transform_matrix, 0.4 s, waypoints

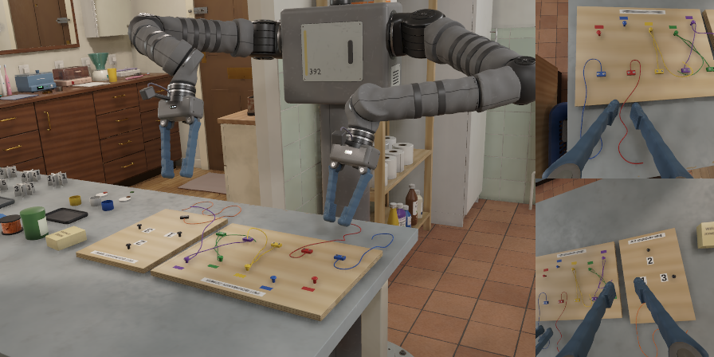R 638 -173 170, 39 9 -91, -6 -99 -13, 37. L 541 164 64, 42 -15 -89, -32 -95 1, 23. Camera 1582 539 487, -85 -44 -29, -44 89 -6
right matrix: 0.917 -0.064 0.394 0.638 -0.110 -0.989 0.095 -0.173 0.384 -0.130 -0.914 0.170; gripper: 0.037
left matrix: 0.846 -0.323 0.424 0.541 -0.285 -0.947 -0.151 0.164 0.450 0.006 -0.893 0.064; gripper: 0.023

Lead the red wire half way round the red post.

right matrix: 0.917 -0.065 0.393 0.638 -0.110 -0.990 0.094 -0.173 0.383 -0.129 -0.915 0.170
left matrix: 0.835 -0.347 0.427 0.536 -0.308 -0.938 -0.159 0.169 0.456 0.001 -0.890 0.059
